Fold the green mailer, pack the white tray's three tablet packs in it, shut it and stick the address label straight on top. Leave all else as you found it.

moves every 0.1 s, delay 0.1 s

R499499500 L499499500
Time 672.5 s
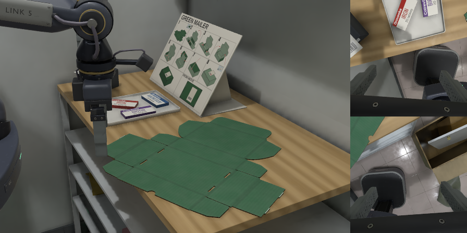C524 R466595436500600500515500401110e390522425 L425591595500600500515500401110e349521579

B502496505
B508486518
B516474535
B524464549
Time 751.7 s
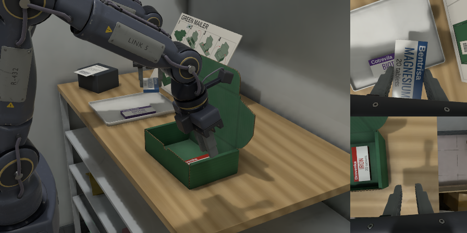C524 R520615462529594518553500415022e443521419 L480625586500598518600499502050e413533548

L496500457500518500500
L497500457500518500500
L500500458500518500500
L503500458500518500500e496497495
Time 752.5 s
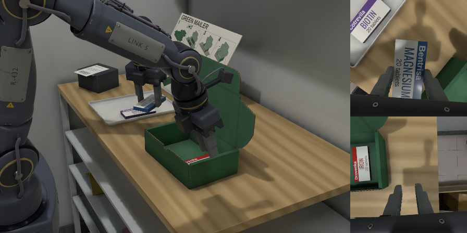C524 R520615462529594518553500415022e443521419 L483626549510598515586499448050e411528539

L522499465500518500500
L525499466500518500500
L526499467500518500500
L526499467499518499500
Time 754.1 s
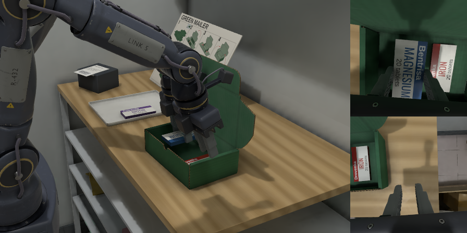C524 R520616462529594518553500415022e443521419 L506638519515599509553500415050e430541530

L498525500500500500500
L499516501500500500511
L499508501
hold
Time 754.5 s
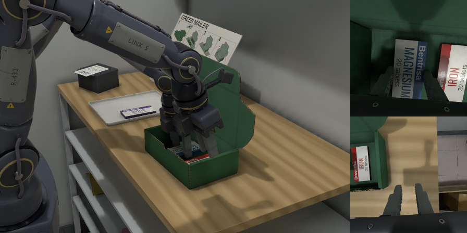C524 R520615462529594518553500415022e443521419 L506648519514599509553500415050e434546528

hold
hold
hold
L499496500500500500489
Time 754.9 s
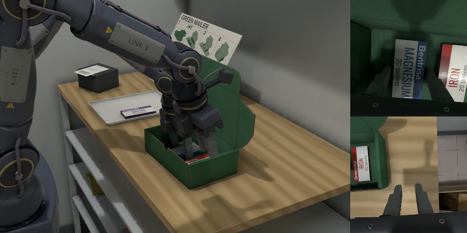C524 R520615462529594518553500415022e443521419 L506648519515599509553500415061e434546529

L499478500
L499457500500501500478
L497449501500502500500
L495451505500502500477
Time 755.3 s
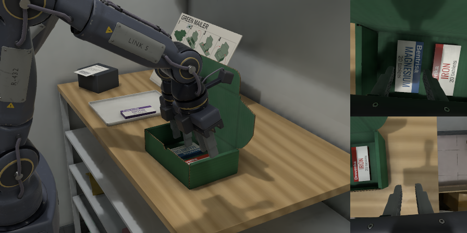C524 R520615462529594518553500415022e443521419 L506633519515598509552500415039e429540530

L486468519
L476484534500501500489
L471496542500502500500
L470499543500502500492
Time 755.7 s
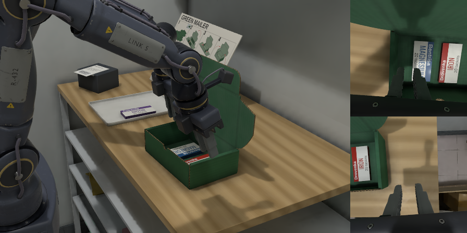C524 R520615462529594518553500415022e443521419 L497624532515598508550500413016e418533538

L470501542
L470501542500501500495
L470500542500502500500
L470500543
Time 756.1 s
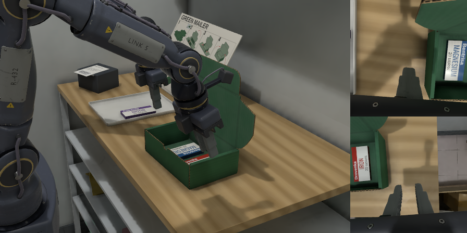C524 R520615462529594518553500415022e443521419 L485625550516598508548499412000e407529547

L470501543500501501500
L470501542500502500500
L470500543
L471500541501501500500
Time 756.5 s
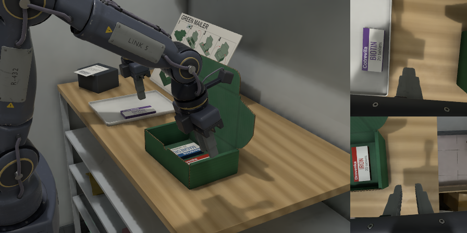C524 R520615462529594518553500415022e443521419 L472625569516598507546499411000e396527554

L470501542501501501500
L472501540500501501500
L482500524500501500500
hold
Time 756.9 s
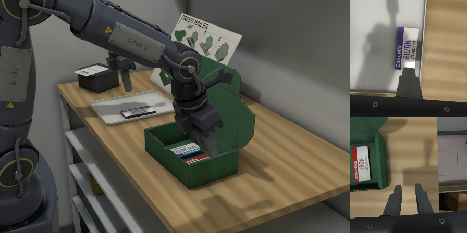C524 R520615462529594518553500415022e443521419 L461626585516599507544500410000e389527559

hold
hold
hold
hold
L506507497492501499500
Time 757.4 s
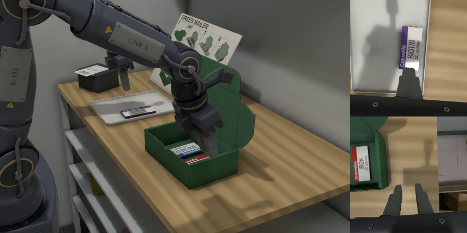C524 R520615462529594518553500415022e443521419 L461626585516598508544500410000e388527559

L513515494484501499500
L516518493481502499500
L516517492481502498500
L515517492482502498500e514526528
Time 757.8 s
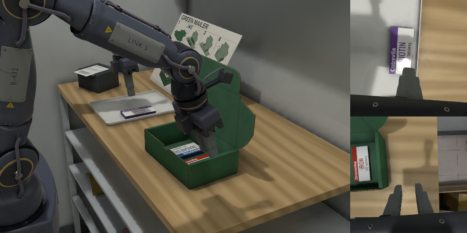C524 R520615462529594518553500415022e443521419 L467632582517597485542479412000e396534568

L514519493482502498500
L511522495486501499500
L508523496493501499500
L504520497
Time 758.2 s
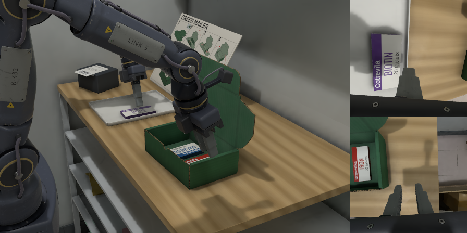C524 R520615462529594518553500415022e443521419 L472641580518591463540459418000e402545578

L501514500499500500500
L497507504
L495502508
hold
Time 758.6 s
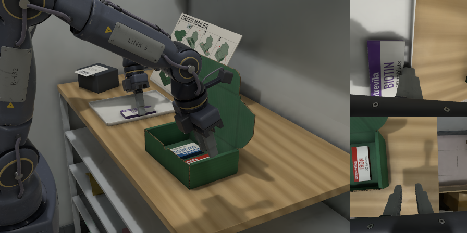C524 R520615462529594518553500415022e443521419 L473647581518590461539457418000e403548580

L498497502501500500510
L498485501505499500506
L496472501510499500540
L493470503514499501540
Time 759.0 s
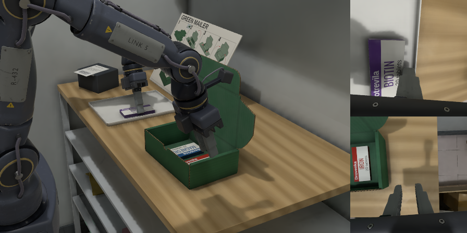C524 R520615462529594518553500415022e443521419 L472643582518592466540462417000e400543576

L491475506516499501540
L488479508516499501540
L487480509516498501540
L487480510517498501540
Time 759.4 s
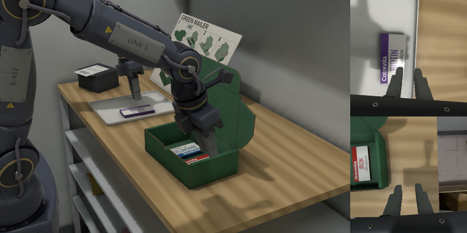C524 R520615462529594518553500415022e443521419 L467632585517598489542483411034e394532566

L487481509516499501531
L492488506510499501500
L497496502
hold
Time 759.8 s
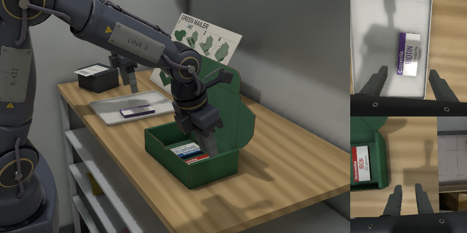C524 R520615462529594518553500415022e443521419 L463626588516598508544500410072e391528560

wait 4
L499500499
hold
hold
hold
L507519503500501500495
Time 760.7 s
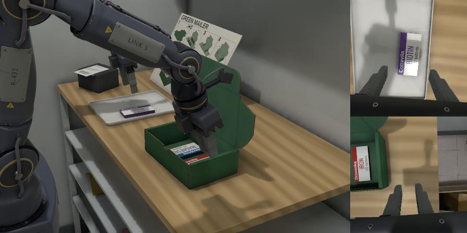C524 R520615462529594518553500415022e443521419 L463626588516598507544500410072e391528560

L513538507
L511543506
L505537503
L501528501
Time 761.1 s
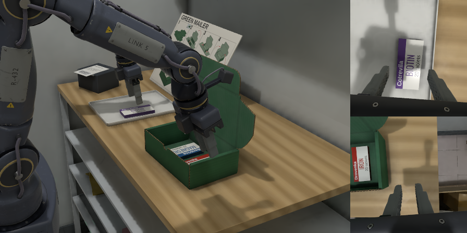C524 R520615462529594518553500415022e443521419 L468641590515599507543500410067e402536565

L499518500
L499509500
hold
hold
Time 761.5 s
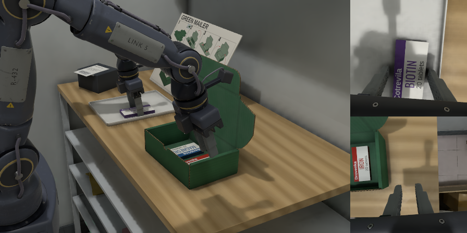C524 R520615462529594518553500415022e443521419 L468649591516599507543500410067e405538567

L499499499500500500460
L499499499500500500460
L499499500500500500460
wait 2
L500499499500500500460
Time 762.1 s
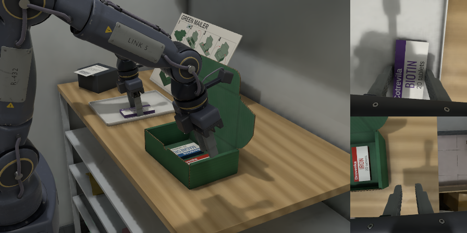C524 R520615462529594518553500415022e443521419 L468648591515599507543500410051e404538567

L500499499500500500490
L499499499501500500490
L499496500501500499490
L499477500
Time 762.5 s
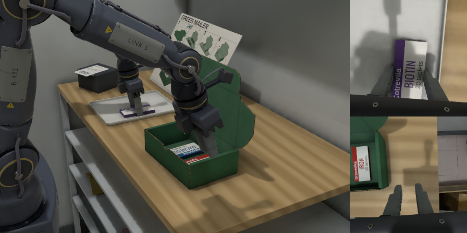C524 R520615462529594518553500415022e443521419 L468648591516598508543501410050e404537566

L499457499
L500448496500499500500
L503451490499498501500
L508470474499497501500
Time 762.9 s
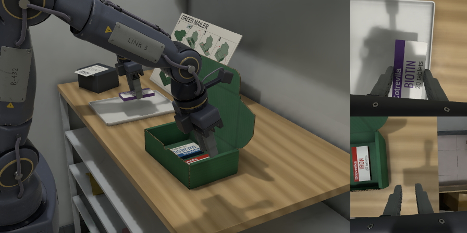C524 R520615462529594518553500415022e443521419 L469628589516598508544500410050e396530561

L513487459500497500500
L515497451501497500500
L516500449500497500500
L516501451499497500500
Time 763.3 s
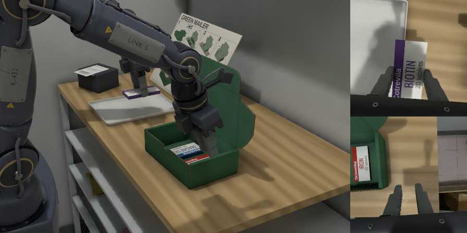C524 R520615462529594518553500415022e443521419 L475625569515598509549501413050e399528554

L517501450
L519501450500498500500
L521500452500497500500
L524500454
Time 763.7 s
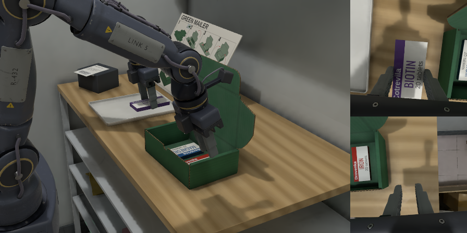C524 R520615462529594518553500415022e443521419 L484625548514599509552501415050e408528545

L527500456
L530500458
L532499459
L533499459
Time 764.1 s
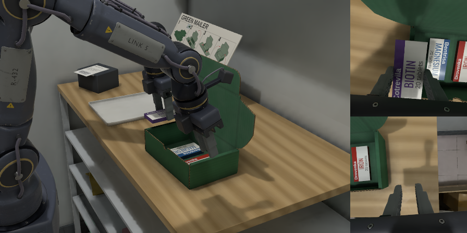C524 R520615462529594518553500415022e443521419 L497626529514599509552501415050e419533535

L531500463
L518500478
L505499493
hold
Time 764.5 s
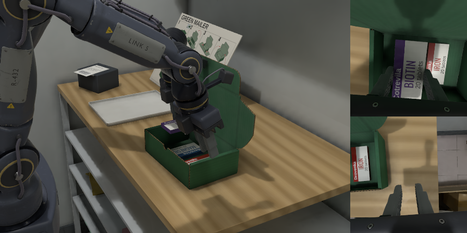C524 R520615462529594518553500415022e443521419 L506626518514599509552501415050e427538529

L499499501500500499500
hold
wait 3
L498498501
L498498502
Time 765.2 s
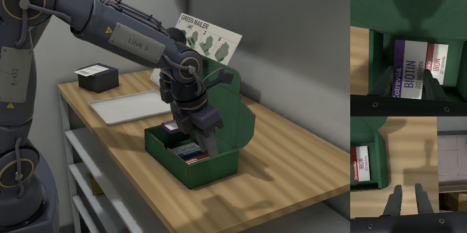C524 R520615462529594518553500415022e443521419 L506626519515598509552500415050e426538529

hold
hold
hold
R502482511500500500494 L499520500
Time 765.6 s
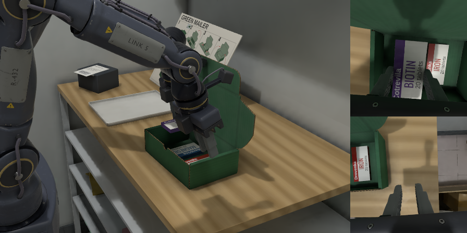C524 R520615462529594518553500415022e443521419 L506626519515598509552500415050e426538529

R505464522500500500489 L499539500
R507458527 L499540501
R506459526500500500486 L499529501
R506459526 L498521500
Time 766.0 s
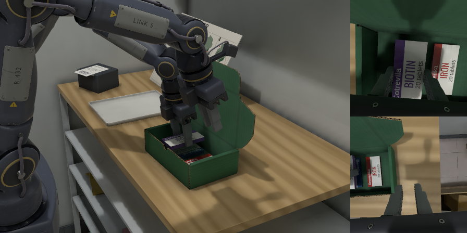C524 R523599472529594518553500415006e443521421 L506641519515598509552500415050e432543528

R506458526500500500494 L498515500500500500511
R506459527 L499507500
R506462528 L499498500500500500506
R506469535 L499476500
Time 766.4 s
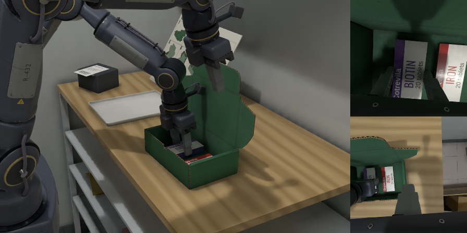C524 R526582483528594518553500415000e446521428 L506645519514598509552500415052e433545527

R506478541 L498454501
R505490546 L495444504500500500495
R505499548 L491447508500501500493
R505503549 L488461511500508500500
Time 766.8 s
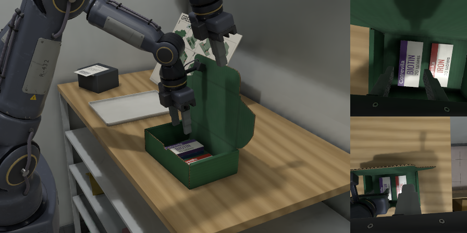C524 R529576503528594518553500415000e452524442 L504624521515598509552500414049e424536530

R504503545 L486474513501515501497
R502502528 L486480513502518501500
L487482512503519501500
R498499499 L486483511503519501500
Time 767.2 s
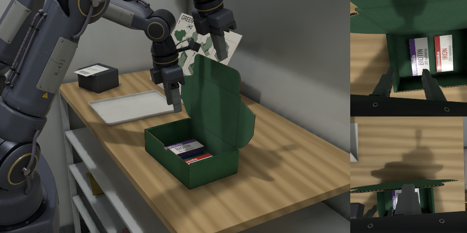C524 R531578515528594517552500415000e456528452 L499614526516598508528503404046e416531536

L487483512502519501496
L488483512502518501500
L487483513502518501500
L487483511502519502500
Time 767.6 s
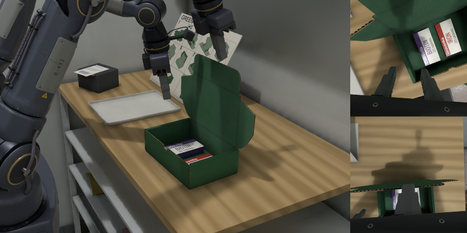C524 R531578515528594518553500415000e456528452 L493607532517598506500506400042e409528542

L487483512502519502500
L488483512502518501500
L488483513502518501500
L493485514502518501500
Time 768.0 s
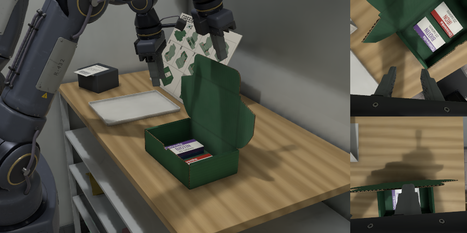C524 R530578515529594518553500415000e456528452 L488599537516599505471509405042e403526546

L499487516502519501500
L507492517502519501500
L513497516502519501500
L517500514503519501500
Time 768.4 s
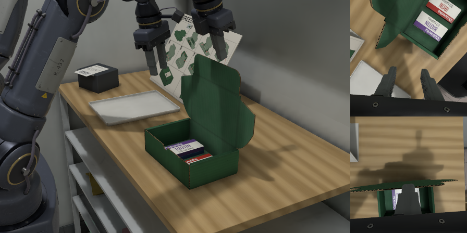C524 R530578515529594518553500415000e456528452 L490596544516599503448511415042e402527549

L519501513503519500500
L519501513502518500500
L519501514502518501500
L521502515502517501500
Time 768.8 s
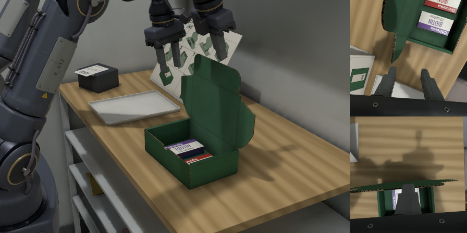C524 R531577515529594518553500415000e456528452 L500596551515599502424513436042e412534553

L522502514502515500500
L513501510501509500500
hold
hold
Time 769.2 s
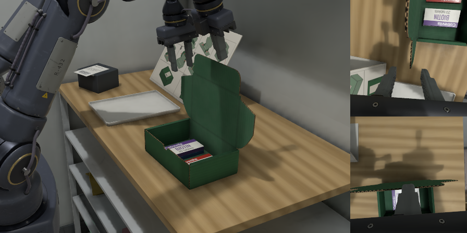C524 R531578515529594518553500415000e456528452 L506597555514599501415513448042e419539554

L499499499
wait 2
L499499499
L500499498
hold
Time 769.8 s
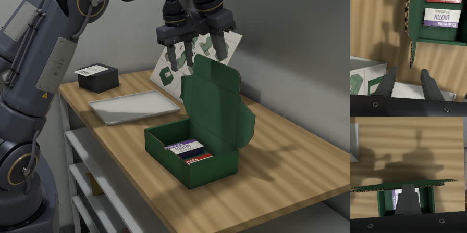C524 R531578515529594518553500415000e456528452 L506597555515599501416513448042e419539554

hold
hold
R499503500
R499507500
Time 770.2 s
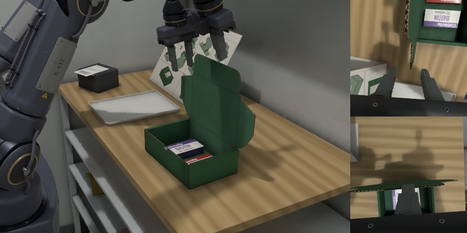C524 R531578515529594518553500415000e456528452 L506597555515599501416513448042e419539553

R499510499
R498509498500501499500
R493507496
R488506493500500500500
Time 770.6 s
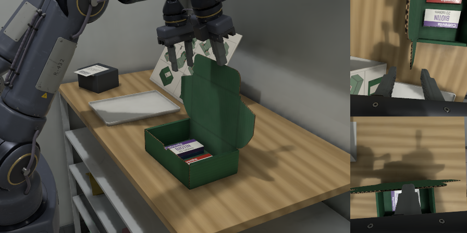C524 R530581515530594518552500415000e455527450 L506597555515599501416513448042e419539553

R486508492
R486509492
R486510492
R486511492
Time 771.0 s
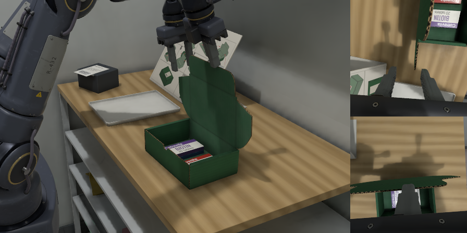C524 R525582512530593519552500415000e451524445 L506597554515599501416513448042e419539553

R485514492
R485517492
R485521492
R487523493
